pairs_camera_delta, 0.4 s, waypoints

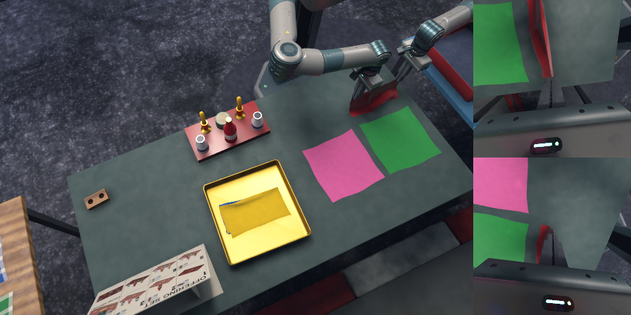R 505 -262 1364, 5 40 92, -41 -83 38, 2. L 702 -343 1390, 5 40 92, -41 -83 38, 2. Base. Camera 1274, -4 -40 -92

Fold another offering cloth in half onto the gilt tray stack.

R: position x=-14 y=-19 z=+40 rotation rx=+0.2 ry=-0.1 rz=+0.1 grip=+1 | L: position x=-14 y=-19 z=+40 rotation rx=+0.3 ry=-0.1 rz=+0.1 grip=+1 | base forward=+0 left=+0 turn_left=+0.0
